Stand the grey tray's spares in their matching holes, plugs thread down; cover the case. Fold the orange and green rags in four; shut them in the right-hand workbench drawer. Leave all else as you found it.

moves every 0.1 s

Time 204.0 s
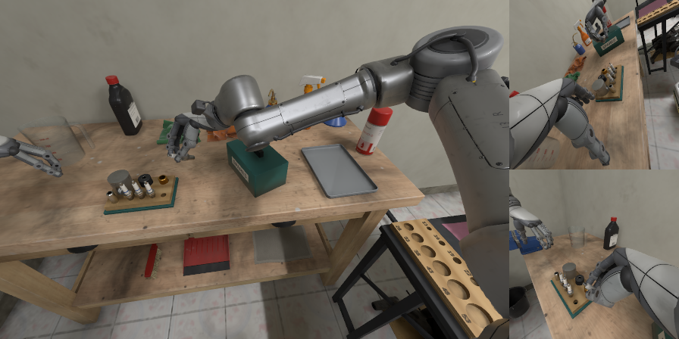C542 R451585358453583470436491576007t517540634i526562635m507563635r489546560e580532342 L368589336500600500427500431104t509510633i525388635m506387635r489387631e347549234 E492542

R500500498493515511500t500517494
R500501498493514511500t500517494
R499502497493514511500t500517494
R498502496494514512500t500517494
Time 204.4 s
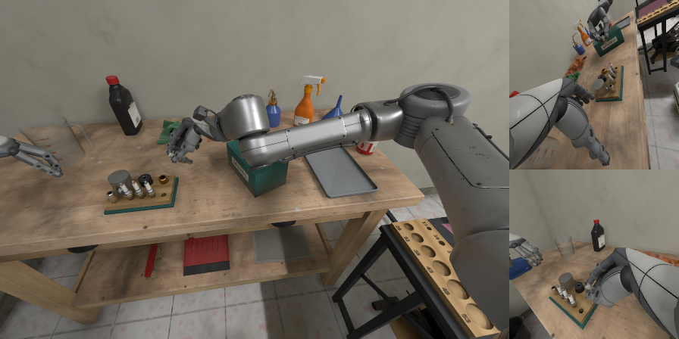C542 R450585358433570475458492590007t517540634i526562635m507563635r489546560e584552344 L367589336500600500427501431104t509510633i525388635m506387635r489387631e347549234 E492542

R498503496494514512500t500517494
R498503496495513512500t500517494e494546496
R497503496495513513500t500517494e492547494
R497504495496514513500t500517494
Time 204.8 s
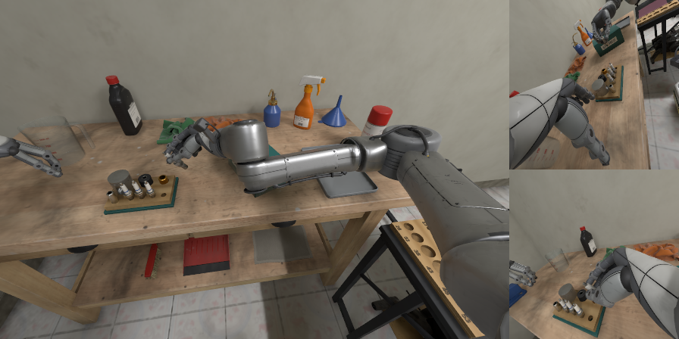C542 R448585357418555485479494598007t517540634i526562635m507563635r489546560e583573342 L368589336500600500427501431104t509510633i525388635m506387635r489387631e347549234 E492542

R496505495497513514500t500517494
R495505494497513514500t500517494
R493506494498513514500t500517494
R492507494500512515500t500517494
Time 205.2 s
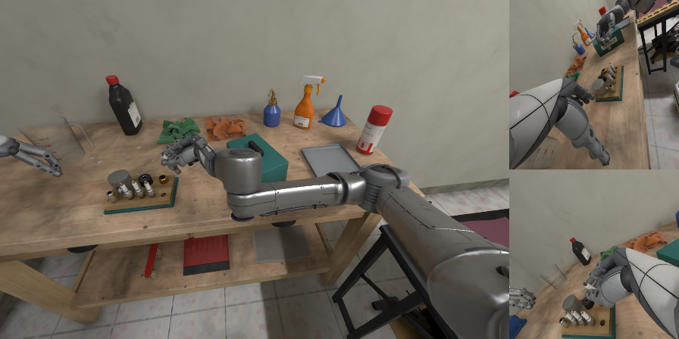C542 R445587356407537501500496600007t517540634i526562635m507563635r489546560e576596336 L368589336500600500427500431104t509510633i525388635m506387635r489387631e347549234 E492542

R491508494501512516500t500517494e472562467
R491509493501512515500t500517494e468564459
R490510493501511515500t500517494e464563450
R489512493501511516500t500517494e464555448
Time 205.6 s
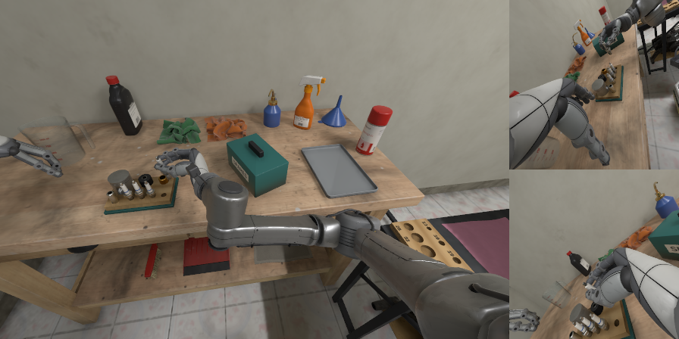C542 R441590354403515518518498598007t517540634i526562635m507563635r489546560e563622319 L368589336500600500427500431104t509510633i525388635m506387635r489387631e347549234 E492542

R489516494502510514500t500517494e470540456
R489520495502508510500t500517494e478526466
R492520496501505506500t500517494e486516476
R495517497500502503500t500517494e494509486
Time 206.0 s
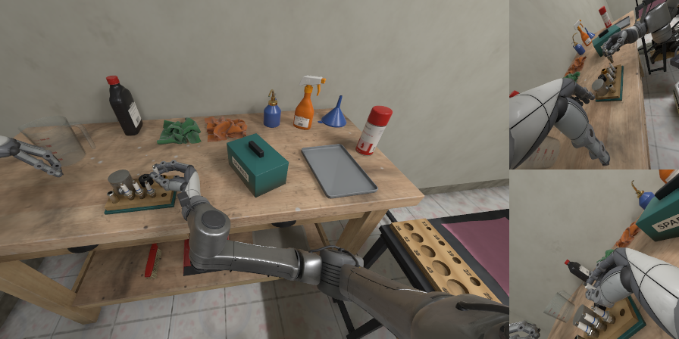C542 R437597353405500530530500595007t517540634i526562635m507563635r489546560e554635304 L368589337500600500427500431104t509510633i525388635m506387635r489387631e347549235 E492542

R498512498t500517494e498504494
Rt500517494
Rt500517494
R501499499t500517494
Rt500517494
R501500499t500517494
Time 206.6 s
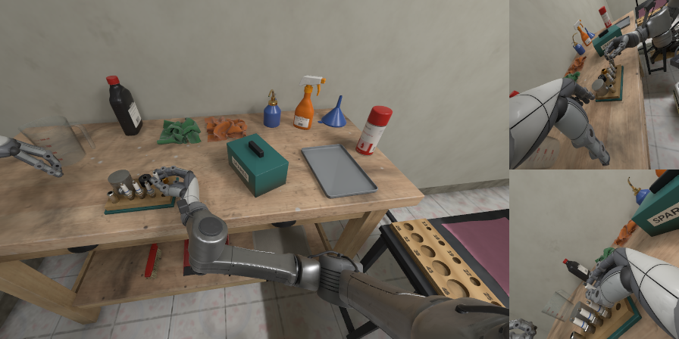C542 R436601353405499530530500595007t517540634i526562635m507563635r489546560e554636302 L368589337500600500427500431104t509510633i525388635m506387635r489387631e347549235 E492542

R501501499t500517494
R501503498t500517494
R501505498t500517494
R501505499t500517494
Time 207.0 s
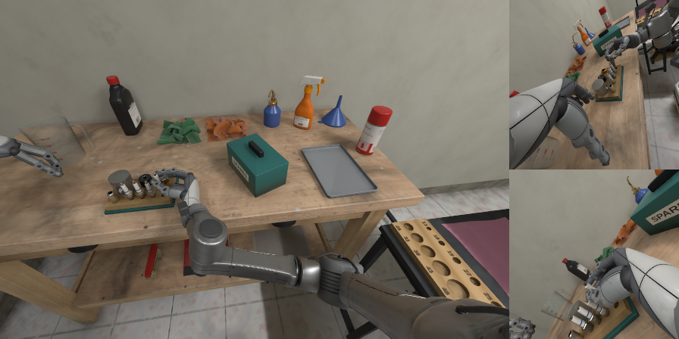C542 R436602353405499530530500595007t517540634i526562635m507563635r489546560e554637301 L368589336500600500427500431104t509510633i525388635m506387635r489387631e347549235 E492542

R501504499t500516494
R501503499t500516494
R501503500t500516494
R501502500t500517494
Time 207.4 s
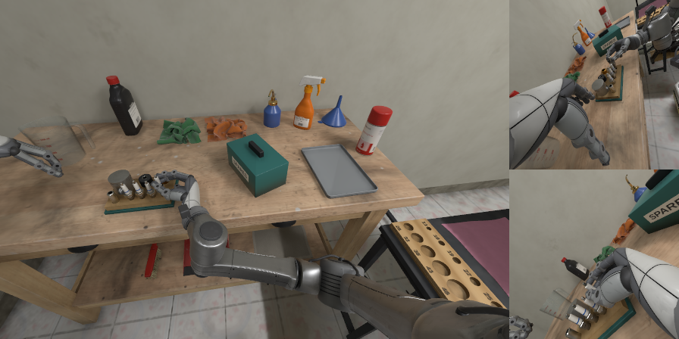C542 R436604353405499530530500595007t517540634i526562635m507563635r489546560e554638300 L368589337500600500427500431104t509510633i525388635m506387635r489387631e347549235 E492542

R501501499t500517494
R501501499t500517495m499492497
R501501499t500517494
R502501499t500517494
